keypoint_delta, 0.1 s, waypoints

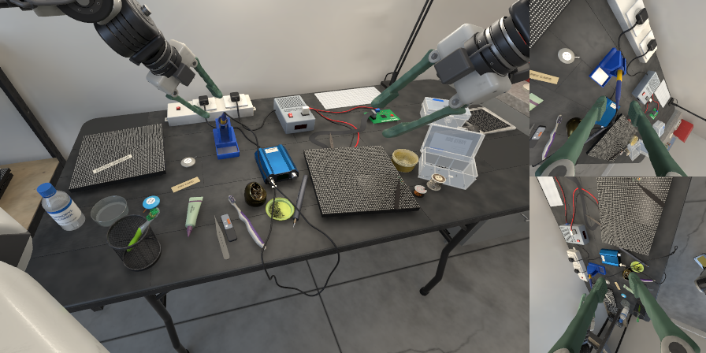R 224 264 421, -43 81 39, 26 52 -81, 44. L -141 343 610, 37 82 44, 53 -58 62, 44. Camera 554, 0 71 71, 100 0 0

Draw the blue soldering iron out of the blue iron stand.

R499500500501500500501500500 L500502501497502496503496504
